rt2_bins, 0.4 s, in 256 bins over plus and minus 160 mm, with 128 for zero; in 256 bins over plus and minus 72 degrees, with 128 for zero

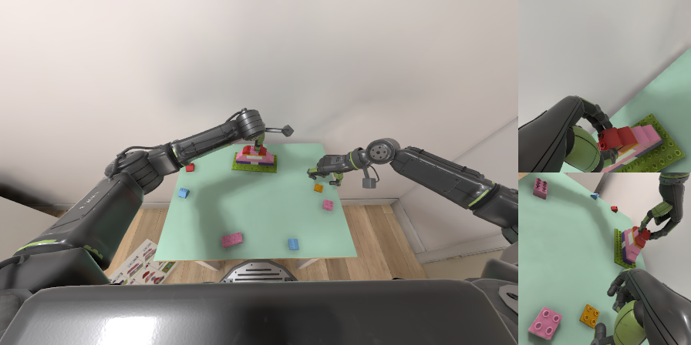R 428 -241 802, -1 -1 -100, 39 92 -1, 28, tips 16 17 107, 16 77 108, 6 44 74, -10 40 67, -21 39 60. L 564 -7 860, 6 3 -100, -99 11 -5, 26, tips 15 -24 124, 24 -65 125, 7 -65 125, -10 -42 56, -22 -41 51. Base. Head -1 55. Camera 94 -3 1347, 57 -1 -82, -2 -100 0

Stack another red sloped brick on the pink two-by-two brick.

0 128 128 128 128 128 128 180 128 128 128 128 128 128 128 128 128 128 128 128 128 128 128 127 129 126 128 128 128 226 128 128 128 128 128 128 128 128 128 128 128 128 128 128 128 128 128 128 128 128
